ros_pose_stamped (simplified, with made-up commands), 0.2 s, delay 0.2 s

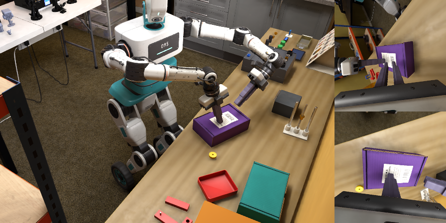R 538 -9 81, 21 22 -95, 17 95 26, 0. L 548 108 128, -13 -73 -67, 12 66 -74, 15. Base. Camera 1157 -957 1064, -54 53 -65, 68 73 2
right_pose: {position: {x: 0.5384, y: -0.0092, z: 0.0811}, orientation: {x: 0.100, y: 0.983, z: 0.122, w: 0.097}}
right_gripper: {position: 0.0000}
left_pose: {position: {x: 0.5475, y: 0.1076, z: 0.1276}, orientation: {x: -0.083, y: -0.910, z: 0.404, w: 0.037}}
left_gripper: {position: 0.0152}
base: {forward: 0.0000, left: 0.0000, turn_left: 0.000}

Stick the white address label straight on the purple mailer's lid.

right_pose: {position: {x: 0.5432, y: 0.0184, z: 0.0844}, orientation: {x: 0.100, y: 0.983, z: 0.122, w: 0.096}}
right_gripper: {position: 0.0003}
left_pose: {position: {x: 0.5444, y: 0.1828, z: 0.1497}, orientation: {x: -0.082, y: -0.910, z: 0.404, w: 0.036}}
left_gripper: {position: 0.0552}
